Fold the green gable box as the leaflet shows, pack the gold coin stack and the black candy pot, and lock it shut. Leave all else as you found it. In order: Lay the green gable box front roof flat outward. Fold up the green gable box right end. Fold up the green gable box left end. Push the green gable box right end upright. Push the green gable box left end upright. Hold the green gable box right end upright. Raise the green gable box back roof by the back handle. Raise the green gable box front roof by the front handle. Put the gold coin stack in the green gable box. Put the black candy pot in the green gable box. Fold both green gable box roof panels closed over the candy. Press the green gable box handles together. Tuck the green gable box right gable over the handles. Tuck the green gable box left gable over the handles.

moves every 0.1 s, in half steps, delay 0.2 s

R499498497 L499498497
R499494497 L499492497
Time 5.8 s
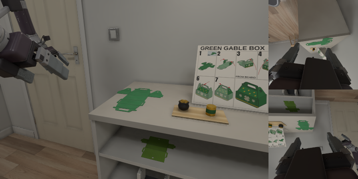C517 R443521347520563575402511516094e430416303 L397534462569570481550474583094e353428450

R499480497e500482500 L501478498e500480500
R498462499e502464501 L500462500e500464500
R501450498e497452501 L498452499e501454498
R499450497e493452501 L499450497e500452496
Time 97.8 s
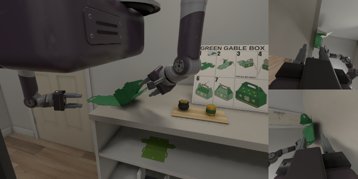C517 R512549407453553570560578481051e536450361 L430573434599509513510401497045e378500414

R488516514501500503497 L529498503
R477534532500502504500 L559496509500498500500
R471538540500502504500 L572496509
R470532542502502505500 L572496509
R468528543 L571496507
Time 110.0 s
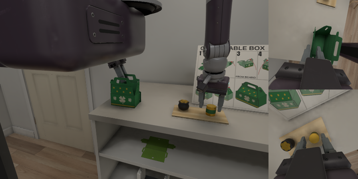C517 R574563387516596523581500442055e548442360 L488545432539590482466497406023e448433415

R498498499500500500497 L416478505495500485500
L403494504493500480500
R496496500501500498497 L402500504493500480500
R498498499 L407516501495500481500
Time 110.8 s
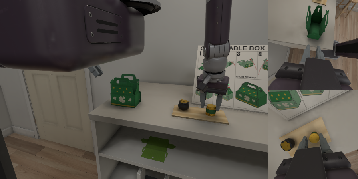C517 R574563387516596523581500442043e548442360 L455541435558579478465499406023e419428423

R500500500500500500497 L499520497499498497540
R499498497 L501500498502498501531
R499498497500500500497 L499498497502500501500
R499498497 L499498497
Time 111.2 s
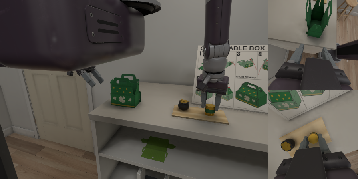C517 R574564387516596523581500442037e548442360 L454550435563574476465499406081e415441428

R498498499500500500497
hold
R498498499500500500497
R498498499500500500497
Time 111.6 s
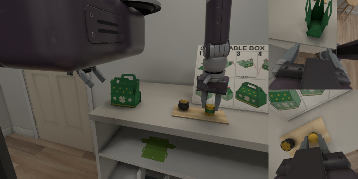C517 R574563387516596522581500442034e548442361 L454550435562574477465500406094e415441428

R499498497500500500497
R499490497501500498500
R498454495504498491497
R493416495509498484500
R475402503510496480500
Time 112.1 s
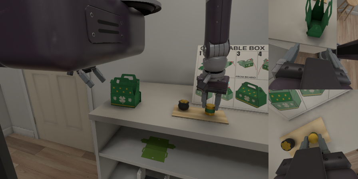C517 R574562387517596523581500442034e548441360 L454550435562575477465500406094e415441428

R456410513507496481500
R434428525503494493500
R415444535499492504500
R408456541493492512500
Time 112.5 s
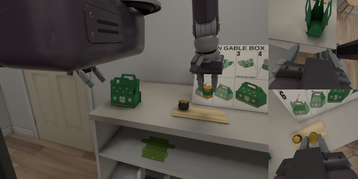C517 R568543388529591529582492444034e530430350 L454550434562574476465500406094e415441428

R407466543489492517500
R412474538488492519500
R418480532489492517500
R422482529490492515500
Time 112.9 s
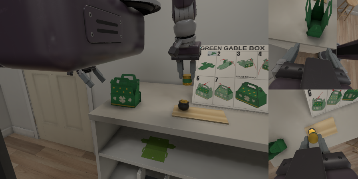C517 R549534396520595525586496449034e519420353 L454550435562575477465500406094e415441428

R424484528488494513500
R425486526488494513500
R420484528487494512500
R409480534482492512500
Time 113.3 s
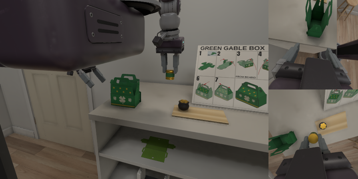C517 R534530403510598517588500453034e517411364 L454550435562575477465500406094e415441428

R402480540480492511500
R400484540481492510500
R402488540492494510500
R403492543506494511500
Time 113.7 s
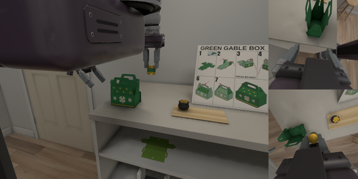C517 R515526410502600505590500457034e508410370 L454550435562575477465500406094e415441428

R402500545515494510500
R402508545519492512500
R415512539519494512500
R432510531516496509500
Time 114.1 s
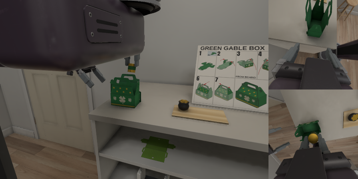C517 R495526420496600509592507461034e497412374 L454550435562575477465500406094e415441428

R455504521510498506500
R480500507505498504500
hold
R501498498
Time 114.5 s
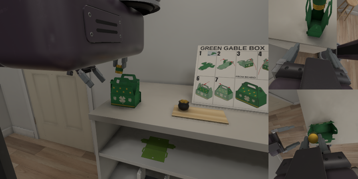C517 R482528426491598518592515465034e491414376 L454550435562574477465500406094e415441428

hold
hold
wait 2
R501498496
hold
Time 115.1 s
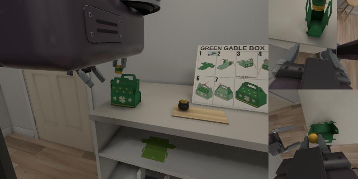C517 R482528426490598518592516465034e491415376 L454550435563574477465500406094e415441428

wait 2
R501532492
R501566487
R502584490498500499500
R502582494497500501500
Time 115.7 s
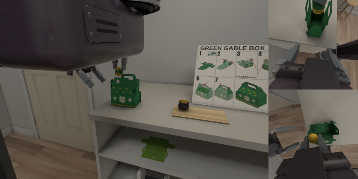C517 R482533425490598518592516465034e491416377 L454550435562574477465500406094e415441428

R500584494
R500582494
R500572496
R501560498
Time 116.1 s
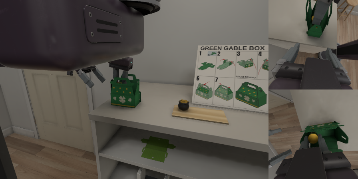C517 R482551424490598516592515465034e491431383 L454550435562574477465500406094e415441428

R501544496
R501528496
R501512498
hold
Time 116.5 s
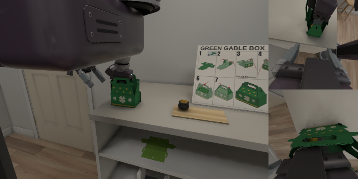C517 R482563424490598516592515465034e490443385 L454550435562574477465500406094e415441428

hold
R501498498500500500506
hold
hold
hold
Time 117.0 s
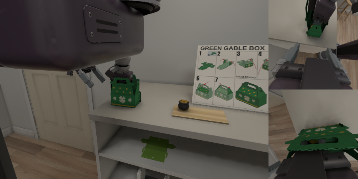C517 R482564424490598516592515465040e490444386 L454550435563574477465500406094e415441428

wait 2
R501496496
R501476498
R501450498
R501430498
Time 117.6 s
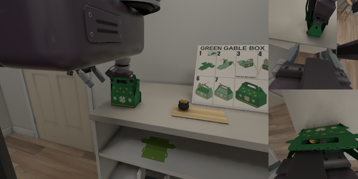C517 R482563424490598516592515465040e491444386 L454550435563574477465500406094e415441428

R500422496
R501418498
R503416497
R513412490499504497500
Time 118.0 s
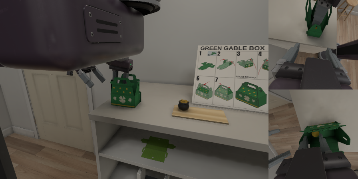C517 R482548424490598517592516465040e491432383 L454550435563574476465500406094e415441428

R527414481500508494500
R555444464501510492500
R582478447501510492500
R596500439501510492500
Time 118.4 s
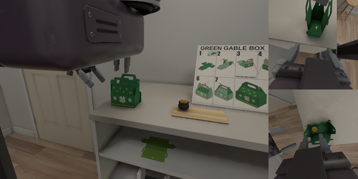C517 R486531422493598518591514462040e492416377 L454550435563574476465500406094e415441428

R598510438501510492500
R598514438502508490500
R597516436502508490500
R597518436502510490500
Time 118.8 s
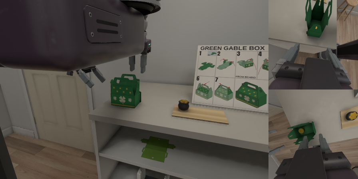C517 R506531410499598520589510455040e501412370 L454550435563574476465500406094e415441428

R600520434502510490529
R599524436502510490500
R599526441502510490500
R600532456502510490500
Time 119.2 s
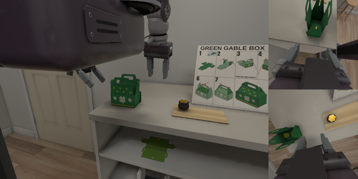C517 R526535398506597522586506450066e510415360 L454550435563574477465500406094e415441428

R593536473502510490500
R562536501501508492500
R532532523500506494500
R509520521500504496500
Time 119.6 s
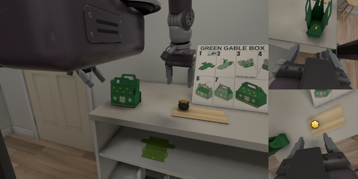C517 R545542391513597523583502444069e518423353 L454550434562575477465500406094e415441428

hold
R499498497
hold
hold
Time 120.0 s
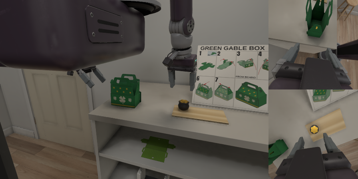C517 R547545395516596522582500442069e523426360 L454550435562575477465500406094e415441428

hold
hold
hold
R499500497
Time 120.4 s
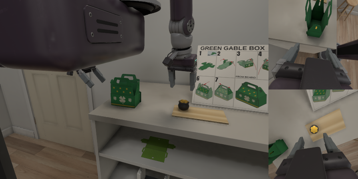C517 R547545395516596522582500442069e523426360 L454550435562575477465500406094e415441428

R497500497
hold
hold
hold
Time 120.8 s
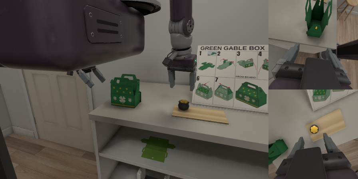C517 R547545395516596522582500442069e523426360 L454550435562575477465500406094e415441428

R506526502
R511556504
R515566510
R514562514503502499500
R509550510
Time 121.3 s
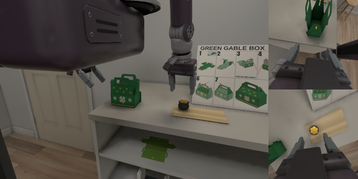C517 R548551396516596522582500442069e524432361 L454550435562574477465500406094e415441428

R502534501
R499516497
hold
hold
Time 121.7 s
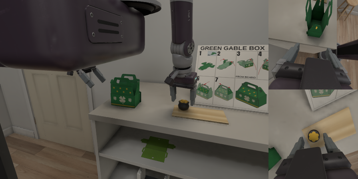C517 R550562398516596522581500442069e525444362 L454550435562575477465500406094e415441428

R500498500500500500497
hold
R501498498500500500497
hold
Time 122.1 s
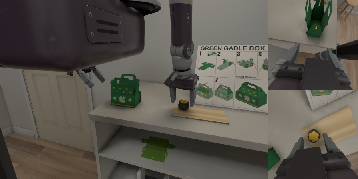C517 R550563398516596523581500442066e525444362 L454550435562575477465500406094e415441428

R499498497500500500497
hold
R499500497500500500497
hold
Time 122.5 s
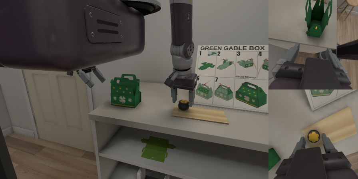C517 R550563398516596523581500442060e525444362 L454550435562575477465500406094e415441428

R499498497500500500497
hold
R499498497500500500497
hold
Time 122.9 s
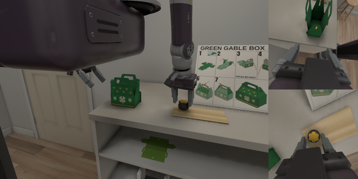C517 R550563398516596522581500442054e525444362 L454550435562575477465500406094e415441428

R501498498500500500497
hold
R500498500500500500497
hold
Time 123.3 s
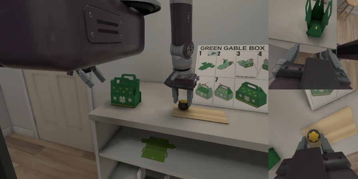C517 R550563398516596522581500442048e525444363 L454550435562575477465500406094e415441428

R499500497500500500497
hold
R499500497500500500497
hold
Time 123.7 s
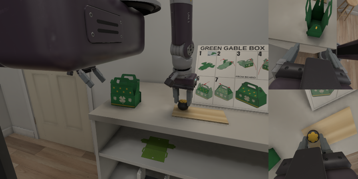C517 R550563398516596522581500442043e526444363 L454550435562575477465500406094e415441428

R499500497500500500497
hold
R499500497500500500497
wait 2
R497458492498496499500
R491416490494492498500
R477398497493490497500
R462406504492492499500
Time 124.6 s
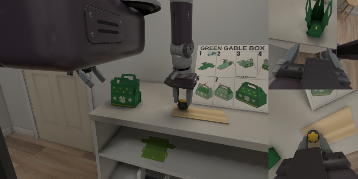C517 R550560398516596522582499442042e526440363 L454550435562575477465500406094e415441428

R444420516492492499500
R431436526492492499500
R428450529492492499500
R432462529492492499500
